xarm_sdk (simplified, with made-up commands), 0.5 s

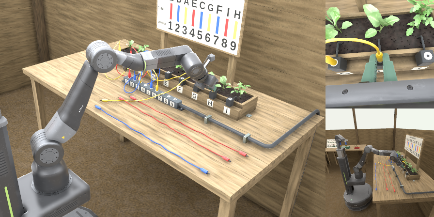R 759 -277 107, 71 0 -70, 1 -100 0, 10. Base. Camera -504 -1162 866, 63 59 -50, 70 -71 4
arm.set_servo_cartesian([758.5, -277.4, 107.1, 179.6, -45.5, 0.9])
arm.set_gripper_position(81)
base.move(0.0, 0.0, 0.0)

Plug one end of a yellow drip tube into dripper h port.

arm.set_servo_cartesian([759.2, -277.7, 105.0, 179.9, -44.2, 0.7])
arm.set_gripper_position(0)
base.move(0.0, -0.1, 0.0)
